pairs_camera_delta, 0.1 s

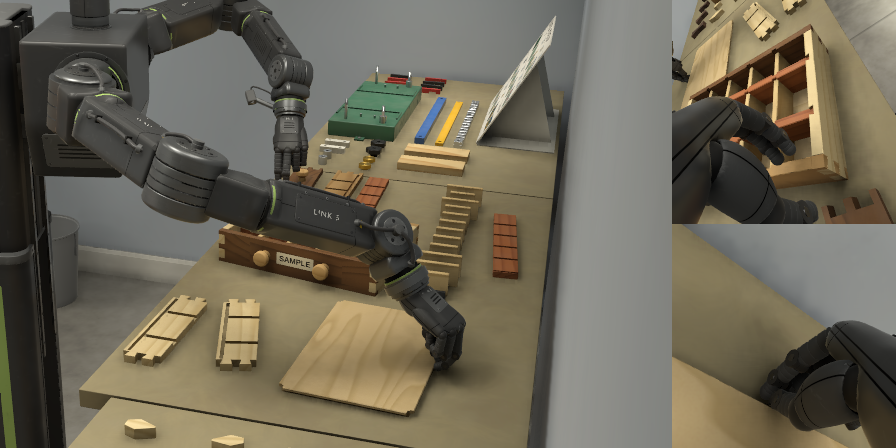R 149 198 1411, -4 93 37, 88 21 -43, 0, tips 14 42 101, 22 42 105, 5 40 104, -8 35 51, -18 34 46. L -103 -90 1883, -4 90 43, -5 -44 90, 39, tips 13 -13 105, 20 -65 106, 6 -65 105, -8 -34 55, -18 -32 50. Base. Camera 720, 4 -93 -38

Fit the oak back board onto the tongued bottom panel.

R: position x=-3 y=+0 z=+1 rotation rx=+0.0 ry=-0.1 rz=+0.1 thumb thumb_x=+5 thumb_y=+32 thumb_z=-25 index index_x=-8 index_y=-18 index_z=-11 middle middle_x=-4 middle_y=-19 middle_z=-13 ring ring_x=+0 ring_y=+0 ring_z=-2 little little_x=+0 little_y=+0 little_z=-2 | L: position x=+0 y=+0 z=+0 grip=-1 thumb thumb_x=+0 thumb_y=+0 thumb_z=+0 index index_x=+0 index_y=+1 index_z=-1 middle middle_x=+0 middle_y=+0 middle_z=+0 ring ring_x=+0 ring_y=+0 ring_z=+0 little little_x=+0 little_y=+0 little_z=+0 | base forward=+0 left=+0 turn_left=+0.0
